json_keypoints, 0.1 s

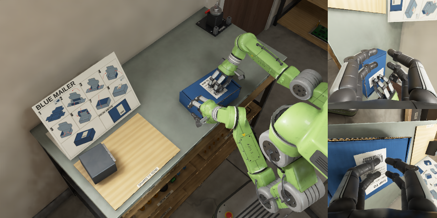R 540 -3 99, -1 59 -81, -2 81 59, 10, tips 19 -12 146, 18 14 146, -18 14 146, -18 -12 146. L 470 185 180, 76 3 -64, 64 3 77, 22, tips 18 19 146, 18 -19 147, -18 -19 146, -18 19 147. Base. Camera -70 756 1338, 44 -33 -83, -60 -80 0
{"right": {"points": [542.0, -73.7, 195.8, 540.6, -15.3, 89.9, 539.9, 8.6, 107.3], "thumb": [18.5, -11.6, 145.6], "index": [18.4, 14.0, 146.1], "middle": [-18.4, 14.2, 146.3], "ring": [-18.4, -11.6, 145.6]}, "left": {"points": [378.2, 181.7, 257.7, 483.4, 185.9, 196.4, 456.5, 184.8, 164.5], "thumb": [18.3, 18.6, 146.1], "index": [18.4, -19.1, 146.7], "middle": [-18.4, -18.6, 146.3], "ring": [-18.4, 19.4, 146.9]}, "base": [0.0, 0.0, 0.000]}

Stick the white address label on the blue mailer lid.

{"right": {"points": [539.1, -73.2, 207.5, 537.4, -16.7, 100.2, 536.7, 11.1, 120.4], "thumb": [18.6, -15.7, 146.9], "index": [18.4, 14.3, 146.2], "middle": [-18.4, 14.5, 146.4], "ring": [-18.4, -16.0, 147.2]}, "left": {"points": [379.3, 181.3, 256.9, 484.4, 186.1, 195.6, 457.5, 185.0, 163.7], "thumb": [18.3, 18.2, 146.1], "index": [18.4, -19.0, 146.8], "middle": [-18.4, -18.9, 146.4], "ring": [-18.4, 19.0, 146.5]}, "base": [-0.1, 0.0, 0.000]}
